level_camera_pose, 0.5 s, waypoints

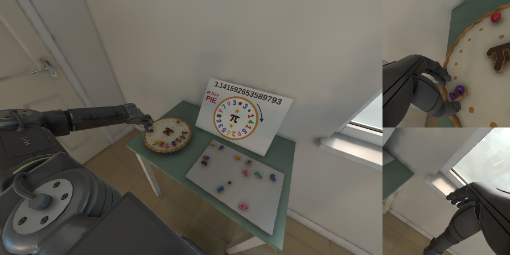R 528 260 124, 0 100 0, 57 0 82, 81, tips 13 -10 103, 18 89 104, 3 90 105, -11 90 102, -24 88 86. L -237 519 537, 0 100 0, -4 0 -100, 37, tips 13 -15 104, 20 -64 105, 6 -64 105, -8 -34 52, -18 -34 46. Base. Camera 588, 0 69 72, 100 0 0
R632565281500600500557500582081t500500500i500500500m500500500r500500500l500500500 L441630384500600500496500400037t500500500i500500500m500500500r500500500l500500500 B500500500

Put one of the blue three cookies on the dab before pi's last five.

L485625374499600500451500413038t500501500m500499500r500499503l501501504
